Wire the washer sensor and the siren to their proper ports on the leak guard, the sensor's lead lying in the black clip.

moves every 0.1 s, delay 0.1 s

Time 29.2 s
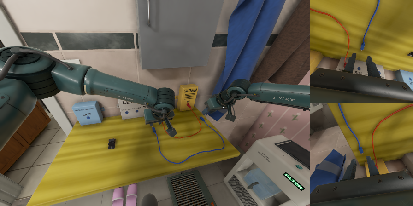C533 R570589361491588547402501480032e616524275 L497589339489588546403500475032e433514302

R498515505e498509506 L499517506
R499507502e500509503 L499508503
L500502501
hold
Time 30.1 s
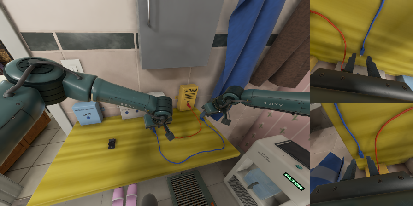C533 R569596364490588546403501477032e615528278 L497596342488588545404500474032e434519304

R498512504500495501500 L499512504501498500500
R499512503 L499512503
R499510502500499500500 L500510502
R499506501 L500506501
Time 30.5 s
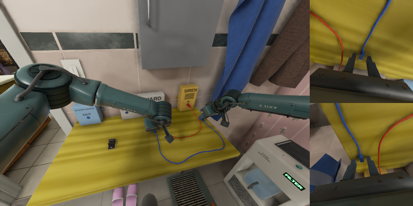C533 R568602366487588546404500472032e614530280 L496602343487588545404501472032e435523305

R500502500
hold
hold
R500500500500500500468 L500500500499500499468
hold
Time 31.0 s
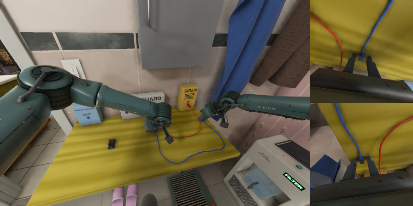C533 R568603366487588546404501471032e614531281 L496603344487588546404501472032e436524305

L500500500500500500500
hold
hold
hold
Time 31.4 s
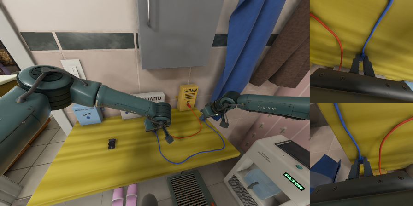C533 R568603366487588546404501471012e614531281 L496603344488588545404501472012e435524305

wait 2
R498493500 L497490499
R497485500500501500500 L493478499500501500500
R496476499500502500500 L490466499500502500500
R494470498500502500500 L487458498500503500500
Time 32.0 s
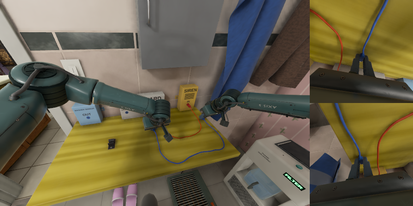C533 R568599366487588546404501472012e614530280 L495598343488588545404501472012e433521304

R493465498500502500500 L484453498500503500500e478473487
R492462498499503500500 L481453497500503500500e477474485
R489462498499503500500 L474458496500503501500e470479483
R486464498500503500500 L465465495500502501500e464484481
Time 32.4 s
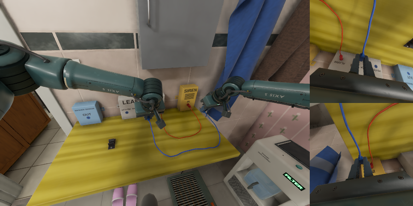C533 R565585365489588546403500475012e614525279 L488578343490588546403501477012e423510299

R480468496 L458474494500501500500e459490479
R474472494500502500500 L454483493e457496477
R469478493e485482509 L451491492e456502476
R465484493 L449496492e456506474
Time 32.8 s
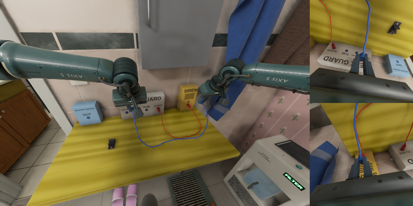C533 R556570363490588546402500479012e610518281 L470566340491588547402501480012e405505290

R463490492 L449498492e458509471
R462494491 L449498493e460512469
R461496491 L449497493e463514467
R461497492 L449498492e466516465
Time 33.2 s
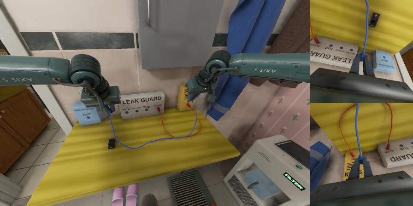C533 R540565360491588546402501480012e602512286 L448564337491588547402501480012e386509277

R461498492 L450498492e469518464
R461498491 L450498492e472520464
R461499492 L449499492e475522463
R462500492 L449501492
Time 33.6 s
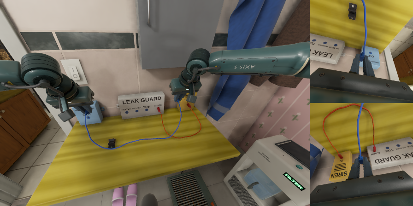C533 R523564357491588547402501480012e591507292 L426563334491588547402501480012e372517261

R464503493 L450503492
R467506494 L452505493
R473508496 L457508494
R479509498 L465510495
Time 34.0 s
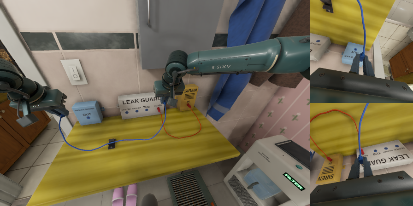C533 R507565354491588547402501480012e579505297 L404564331491588547402501480012e364529246

R484508499 L474509497
R489507499 L482507498
R494504500 L491504499
hold
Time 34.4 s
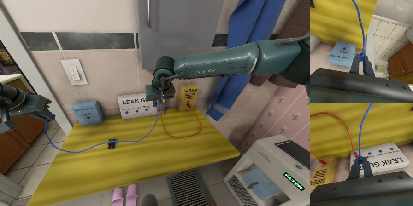C533 R499568353491588547402501480012e573506300 L391568329491588547402501479012e362535238

hold
hold
hold
hold
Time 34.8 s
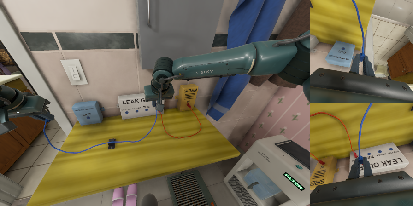C533 R499569353491588547402501480012e572506300 L391569329491588547402501479012e361536238

hold
hold
R499505506 L498505506
R497511513 L497512513499500500500
R496518518 L496518518
